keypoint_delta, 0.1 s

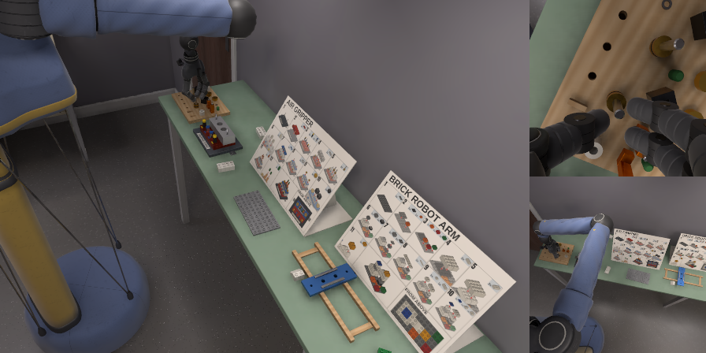R -273 925 1631, 3 100 9, 63 -9 78, 14, tips 0 -19 177, 15 18 178, -15 18 178. Base. Camera 1004, 2 65 76, 100 -4 0

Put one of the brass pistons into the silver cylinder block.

R500503500497501497503500504t500499500i500500500m500500500 B500500500
